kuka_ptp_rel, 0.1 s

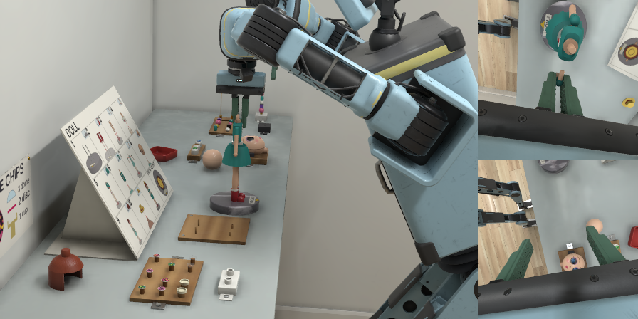R joints 132 70 -78 112 -57 94 139, 414 -290 271, 1 42 -91, 100 0 1, 80. L joints 146 3 -104 90 -60 79 -10, 433 -57 196, 0 -1 -100, 100 0 0, 9. Torso joints 409. Base. Camera 275 1758 657, 8 -95 -29, -99 -10 4

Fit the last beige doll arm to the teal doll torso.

L: GRIP(0.0)
